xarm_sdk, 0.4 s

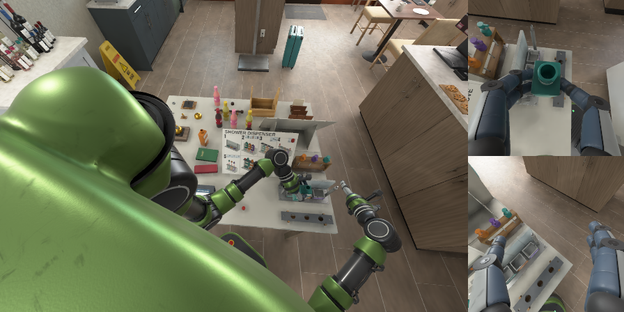R 594 -204 308, 76 -11 -64, -14 -99 0, 126, tips 0 -75 146, 12 74 147, -12 74 147. L 494 -21 259, 44 -53 -73, -79 -62 -3, 33, tips 0 25 144, 12 -25 146, -12 -25 146. Base. Camera 84 44 1008, 39 33 -86, 65 -76 0
right.set_servo_cartesian([594.4, -203.7, 307.7, -179.6, -50.0, -8.5])
right.set_gripper_position(850)
right.move_thumb(0.0, -74.9, 145.6)
right.move_index(11.5, 73.6, 146.7)
right.move_middle(-11.5, 73.6, 146.7)
left.set_servo_cartesian([494.5, -21.3, 258.9, -177.8, -43.4, -53.5])
left.set_gripper_position(224)
left.move_thumb(0.0, 25.4, 144.5)
left.move_index(11.5, -24.9, 145.7)
left.move_middle(-11.5, -24.9, 145.6)
base.move(0.0, 0.0, 0.0)

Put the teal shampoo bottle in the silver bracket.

right.set_servo_cartesian([594.7, -203.8, 307.6, -179.7, -50.0, -8.4])
left.set_servo_cartesian([501.4, -19.3, 206.0, -177.8, -43.3, -54.0])
left.set_gripper_position(126)
left.move_thumb(0.0, -4.4, 132.1)
left.move_index(11.5, 3.3, 134.2)
left.move_middle(-11.5, 3.2, 133.3)
base.move(-0.1, 0.1, 0.0)
